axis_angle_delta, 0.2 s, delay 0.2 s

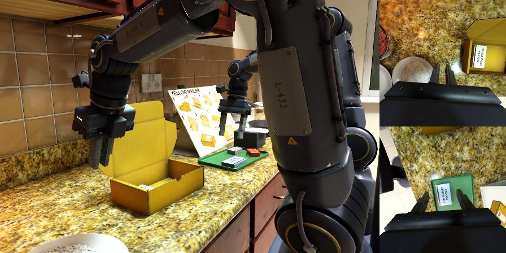R 434 -289 121, 5 25 -97, 98 -20 0, 69. L 483 247 162, 34 -4 -94, -10 -99 0, 13. Base. Camera 5 635 341, 54 -82 -19, -84 -54 -2

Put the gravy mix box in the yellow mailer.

right position: -0.6 -2.7 -4.2; rotation: -0.10 0.00 0.99 3.5
left position: 0.0 0.0 0.0
base: 0.0 0.0 0.0
